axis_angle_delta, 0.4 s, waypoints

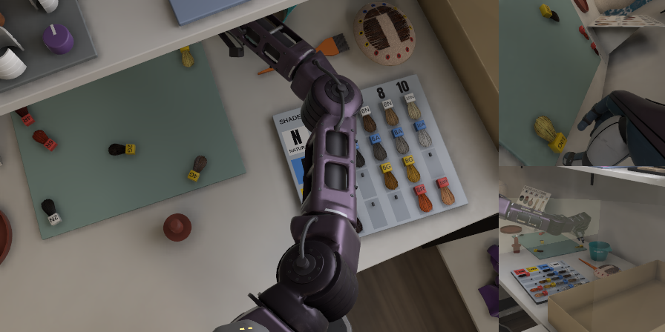R 582 -391 57, 28 -17 -95, 54 84 1, 19, tips 12 17 104, 13 61 105, 6 36 62, -8 34 56, -18 34 49. Base. Camera 128 -84 1130, 15 -17 -97, -75 -66 0

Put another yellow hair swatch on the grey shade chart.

position: 0.6 0.0 -1.0; rotation: -0.88 -0.47 0.10 0.6; gripper: 1.8; thumb: 0.0 0.0 0.0; index: 0.0 0.0 0.0; middle: 0.0 0.0 -0.1; ring: 0.0 0.0 0.0; little: 0.0 0.0 0.0
base: 0.0 0.0 0.0
